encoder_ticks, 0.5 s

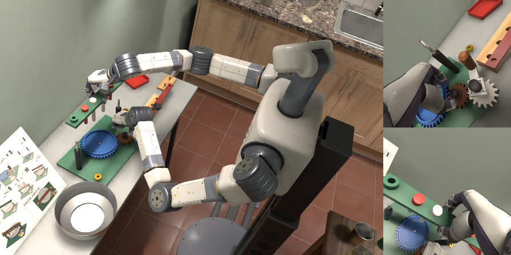R joints 82 4 -71 70 40 -88 62, 679 47 307, 3 -1 -100, 100 -6 3, 35, tips 16 22 124, 25 72 125, 8 72 125, -10 43 56, -22 42 51. L joints 39 6 -46 83 17 -72 24, 605 -32 88, 0 0 -100, -92 40 0, 20, tips 15 -22 125, 15 -71 125, 6 -43 75, -9 -40 66, -21 -39 59. Torso joints 766. Base. Camera 154 828 1227, 14 -66 -74, -91 -38 17
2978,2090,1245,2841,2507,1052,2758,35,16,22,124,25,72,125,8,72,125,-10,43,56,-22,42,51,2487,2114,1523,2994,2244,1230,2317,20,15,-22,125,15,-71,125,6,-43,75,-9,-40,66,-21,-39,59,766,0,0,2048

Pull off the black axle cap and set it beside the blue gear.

2980,2090,1247,2842,2508,1050,2758,20,21,65,106,21,48,117,6,51,117,-11,43,56,-21,41,51,2472,2112,1517,2966,2233,1268,2315,19,15,-22,125,15,-71,126,6,-43,74,-10,-40,66,-21,-39,60,766,0,0,2048
